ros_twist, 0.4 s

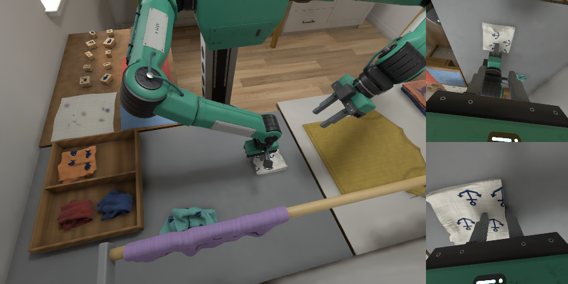R 523 -10 13, 0 5 -100, -3 -100 -5, 32. L 536 143 251, -5 -47 -88, 100 -8 -1, 43. Base. Camera 826 -283 719, -50 15 -85, 24 97 3

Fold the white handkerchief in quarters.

right_twist: {linear: {x: 0.001, y: 0.010, z: 0.000}, angular: {x: 0.00, y: 0.01, z: 0.00}}
right_gripper: {position: 0.023}
left_twist: {linear: {x: 0.000, y: 0.000, z: 0.000}, angular: {x: 0.00, y: 0.00, z: 0.00}}
left_gripper: {position: 0.043}
cmd_vel: {linear: {x: 0.000, y: 0.000}, angular: {z: 0.000}}
